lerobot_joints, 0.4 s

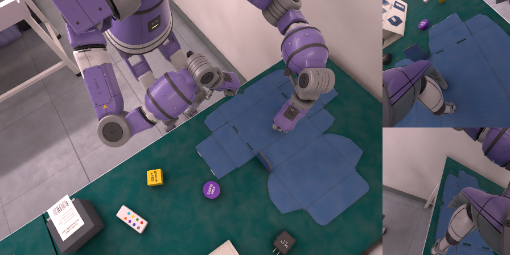R joints 76 26 -69 123 54 -80 14, 346 50 76, -8 -12 -99, 32 94 -14, 64, tips 15 -7 124, 15 99 126, 6 44 74, -10 40 66. L joints 80 31 -54 75 70 -82 -48, 548 154 25, -5 30 -95, -16 94 31, 22, tips 15 -21 124, 15 -72 125, 6 -43 74, -10 -40 66. Torso joints 424. Base. Camera 674 -244 830, -36 16 -92, 61 79 -10
{"right_j1.pos": 75.9, "right_j2.pos": 25.8, "right_j3.pos": -69.1, "right_j4.pos": 122.8, "right_j5.pos": 54.0, "right_j6.pos": -80.3, "right_j7.pos": 14.2, "right_grip.pos": 67, "right_thumb_x.pos": 15.2, "right_thumb_y.pos": -7.2, "right_thumb_z.pos": 124.0, "right_index_x.pos": 15.2, "right_index_y.pos": 99.4, "right_index_z.pos": 125.7, "right_middle_x.pos": 6.2, "right_middle_y.pos": 43.8, "right_middle_z.pos": 74.4, "right_ring_x.pos": -9.9, "right_ring_y.pos": 40.0, "right_ring_z.pos": 65.9, "left_j1.pos": 79.8, "left_j2.pos": 30.6, "left_j3.pos": -53.8, "left_j4.pos": 75.1, "left_j5.pos": 70.1, "left_j6.pos": -81.8, "left_j7.pos": -47.9, "left_grip.pos": 23, "left_thumb_x.pos": 15.0, "left_thumb_y.pos": -21.0, "left_thumb_z.pos": 124.2, "left_index_x.pos": 15.1, "left_index_y.pos": -72.5, "left_index_z.pos": 125.1, "left_middle_x.pos": 6.4, "left_middle_y.pos": -43.4, "left_middle_z.pos": 74.3, "left_ring_x.pos": -9.9, "left_ring_y.pos": -40.4, "left_ring_z.pos": 66.3, "t1.pos": 424.2, "forward.pos": 0.0, "left.pos": 0.0, "turn_left.pos": 0.0}

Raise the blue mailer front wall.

{"right_j1.pos": 71.6, "right_j2.pos": 24.7, "right_j3.pos": -71.3, "right_j4.pos": 114.9, "right_j5.pos": 57.2, "right_j6.pos": -75.0, "right_j7.pos": 7.1, "right_grip.pos": 67, "right_thumb_x.pos": 15.1, "right_thumb_y.pos": -6.6, "right_thumb_z.pos": 124.9, "right_index_x.pos": 15.2, "right_index_y.pos": 101.0, "right_index_z.pos": 125.2, "right_middle_x.pos": 6.3, "right_middle_y.pos": 43.6, "right_middle_z.pos": 74.9, "right_ring_x.pos": -10.0, "right_ring_y.pos": 40.1, "right_ring_z.pos": 66.7, "left_j1.pos": 79.5, "left_j2.pos": 29.9, "left_j3.pos": -54.6, "left_j4.pos": 74.0, "left_j5.pos": 69.4, "left_j6.pos": -81.2, "left_j7.pos": -48.1, "left_grip.pos": 36, "left_thumb_x.pos": 14.3, "left_thumb_y.pos": -20.7, "left_thumb_z.pos": 124.3, "left_index_x.pos": 12.1, "left_index_y.pos": -97.5, "left_index_z.pos": 124.1, "left_middle_x.pos": 6.3, "left_middle_y.pos": -43.3, "left_middle_z.pos": 74.6, "left_ring_x.pos": -10.6, "left_ring_y.pos": -39.9, "left_ring_z.pos": 66.4, "t1.pos": 423.8, "forward.pos": 0.0, "left.pos": 0.0, "turn_left.pos": 0.0}
